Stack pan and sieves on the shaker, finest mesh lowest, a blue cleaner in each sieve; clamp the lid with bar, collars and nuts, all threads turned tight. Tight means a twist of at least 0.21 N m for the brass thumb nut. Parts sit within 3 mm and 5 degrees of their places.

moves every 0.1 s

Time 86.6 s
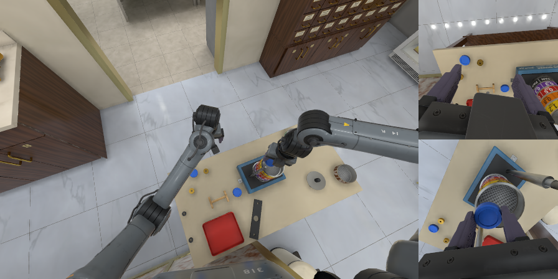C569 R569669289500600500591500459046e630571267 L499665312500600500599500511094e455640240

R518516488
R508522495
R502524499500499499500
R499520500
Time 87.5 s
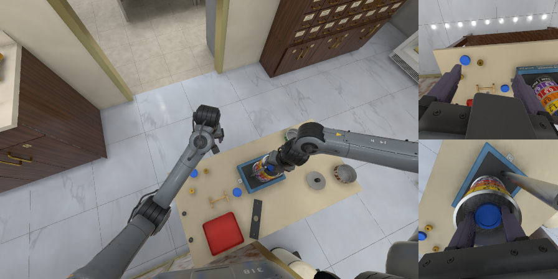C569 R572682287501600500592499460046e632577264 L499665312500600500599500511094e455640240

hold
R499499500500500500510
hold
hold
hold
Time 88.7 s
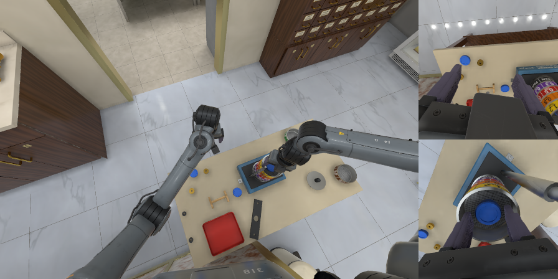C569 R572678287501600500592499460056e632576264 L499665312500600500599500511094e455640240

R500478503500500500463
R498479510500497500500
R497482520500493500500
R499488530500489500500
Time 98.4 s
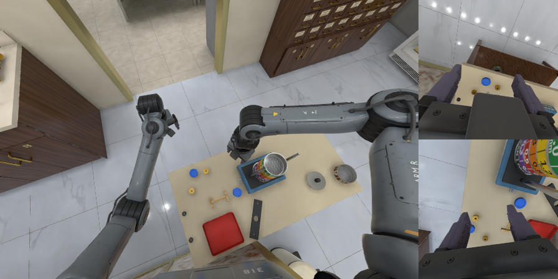C569 R528676297501600500574499432066e594575292 L449669325500600500587500550094e437640241

R451543490500490501500 L451503500500488500500
R452544490500490501500 L450503498500489501500e488502494
R452544490501490500500e449534498 L451503495500489501500
R451543490501490500500 L451504493500489500500
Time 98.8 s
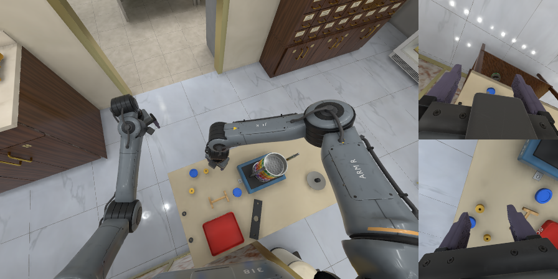C569 R506696292501600499583499444066e570590294 L427670324500600500576500565094e431641238

R450541490500491500500 L451503491500489500500
R451539490500491500500 L452503490500489501500
R456535491501492501500 L453503487500489501500
R465530493501494501500 L453503484500489500500
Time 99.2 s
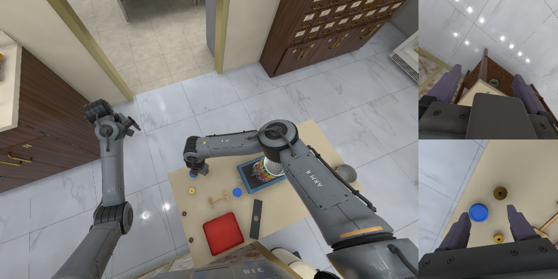C569 R485713288500600500590499456066e546603287 L405671319500600500564500577094e424641236

R478521496500496500500 L454503483500488500500
R489513499 L457503483500489500500
R496507500 L468503486500492500500
L480502490500495501500
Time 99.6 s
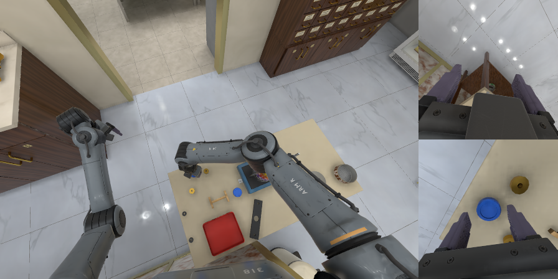C569 R478720287501600499591499460066e537607282 L386673312501600500551500586094e419641232

R501500500 L491501495
L498500499500499500500
hold
hold
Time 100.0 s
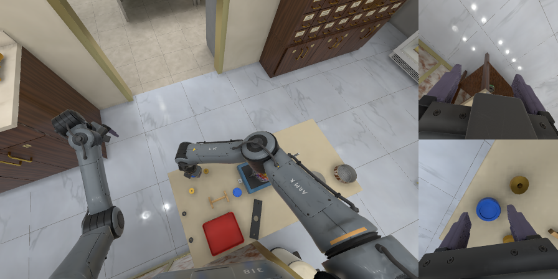C569 R478720287501600500591499460066e537607282 L384673311500600500549500587094e418641232

R500504500500499501500
R501509500501499501500
R501512500
R500512500500500500471
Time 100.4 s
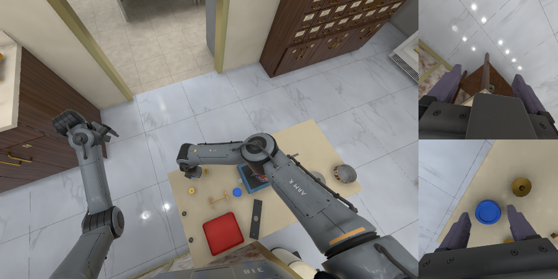C569 R479723287500600500592500460066e537609281 L384673311500600500549500587094e418641232

R500509500
R500505500
R500502500
hold
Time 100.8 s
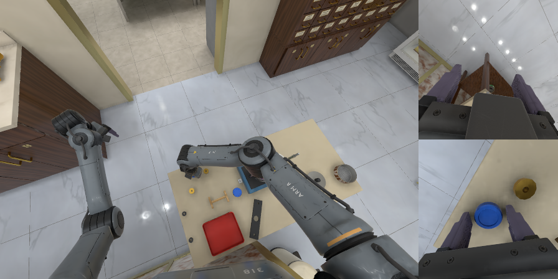C569 R478726287500600500592500460055e536610279 L384673311500600500549500587094e418641232

hold
hold
hold
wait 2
R501495501
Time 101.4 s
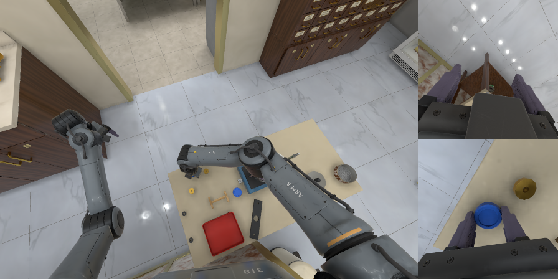C569 R478726287500600500592500460046e536610279 L384673311500600500549500587094e418641232

R503488501
R512481501
R522476501e526482519
R534470503
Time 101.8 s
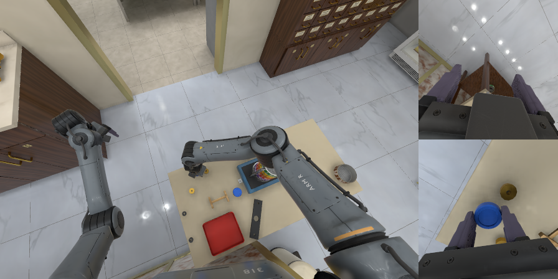C569 R485717287499600501592501460046e544605285 L384673311500600500549500587094e418641232

R543465504
R548462506 L500500500
R548461506499500499500
R546459507
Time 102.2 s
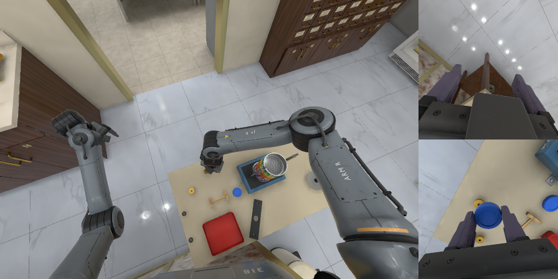C569 R506699290500600500592500460046e566593293 L384673311500600500549500587094e418641232

R545458509e548467505
R545457509e547465501
R545457509e547465496
R546458508
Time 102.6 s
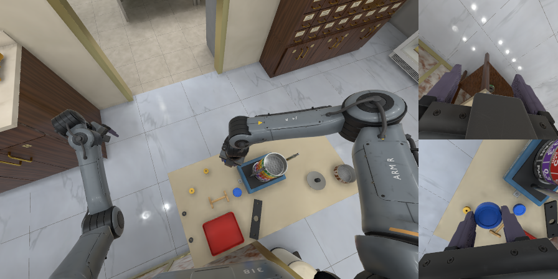C569 R526680294500600500592500460046e588578294 L384673311500600500549500587094e418641232

R546460506
R549463504
R551466501
R552473495
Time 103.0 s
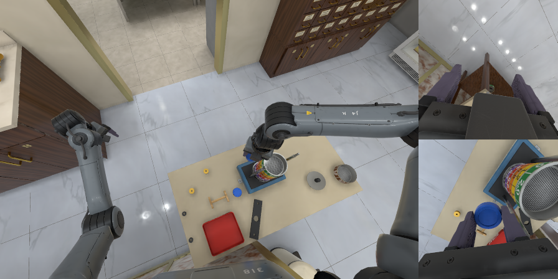C569 R549664295500600500592500460046e611566284 L384673311500600500549500587094e418641232

R552482490e546488463
R549494485e541493462
R543503484
R530511488
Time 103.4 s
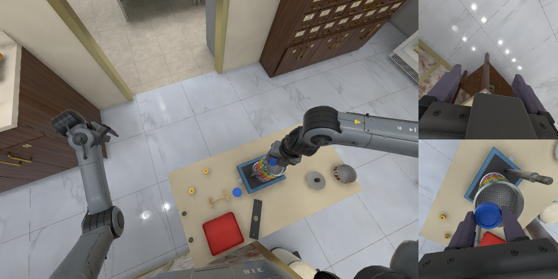C569 R569662289500600500592500460046e630564267 L384673311500600500549500587094e418641232

R517516492
R507521496
R502523499
R500520500
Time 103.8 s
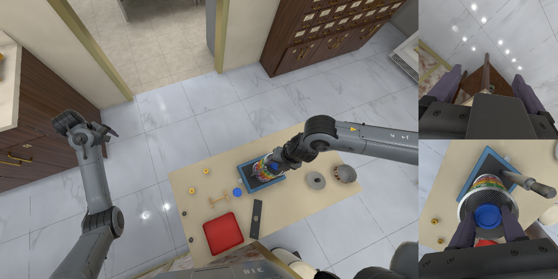C569 R572671287500600500592500460046e633568264 L384673311500600500549500587094e418641232

R500515500
R500508500
hold
hold
R499499500500500500510
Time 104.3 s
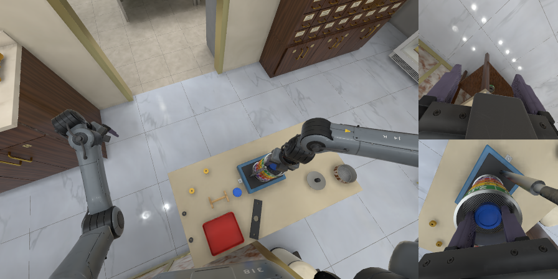C569 R572674287500600500592500460046e632570265 L384673311500600500549500587094e418641232

hold
hold
hold
hold
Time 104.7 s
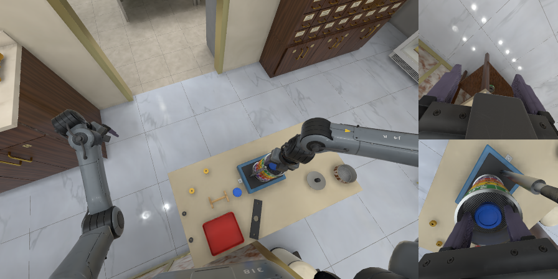C569 R572674287500600500592500460056e632569265 L384673311500600500549500587094e418641232

hold
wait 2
R500494500
R500488500
R501483500
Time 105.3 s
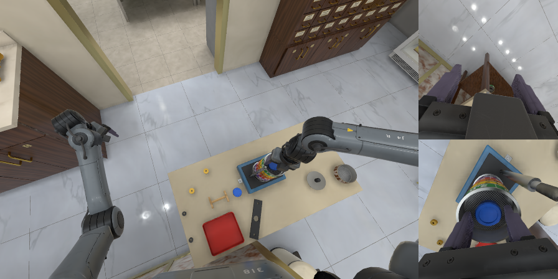C569 R572671287500600500592500460056e633568264 L384673311500600500549500587094e418641232

R502479500500500500463
R509481496500499500500
R519485492500497500500
R534490488500495500500
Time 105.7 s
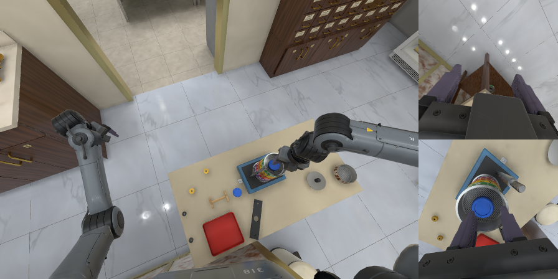C569 R576663285500600500593500462035e637566257 L384673311500600500549500587094e418641232

R546495486500493500500
R553504487499491500500
R554514491500489500500
R554522494500488500500
